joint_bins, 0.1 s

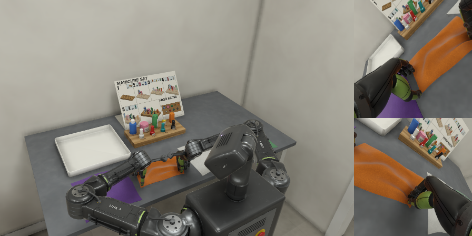R joints 96 33 -100 116 55 -86 99, 480 -97 18, -1 0 -100, 98 -21 -1, 0, tips 15 39 126, 21 52 126, 4 50 126, -13 47 122, -28 49 110. L joints 91 42 -94 113 56 -69 66, 504 112 29, 1 0 -100, -98 21 -1, 56, tips 15 -11 124, 21 -82 125, 4 -82 125, -13 -82 122, -28 -84 109. Torso joints 276. Base. Camera -419 518 967, 72 -46 -51, -52 -86 5

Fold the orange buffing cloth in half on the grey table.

128 128 128 128 128 128 128 0 128 128 128 128 128 128 128 128 128 128 128 128 128 128 128 127 128 128 127 127 129 128 150 128 128 128 128 128 128 128 128 128 128 128 128 128 128 128 128 128 128 128
